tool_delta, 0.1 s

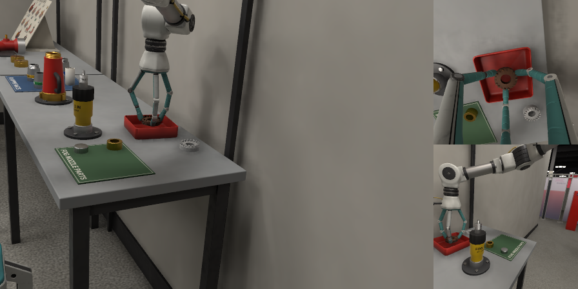R -155 389 1267, 0 100 0, 97 0 -23, 48, tips 0 -30 199, 26 16 199, -26 15 199. Base. Camera 1189, 3 33 94, 99 -10 0

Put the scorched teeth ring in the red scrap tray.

R500500518500500500485t500514497i483489495m518489495 B500500500
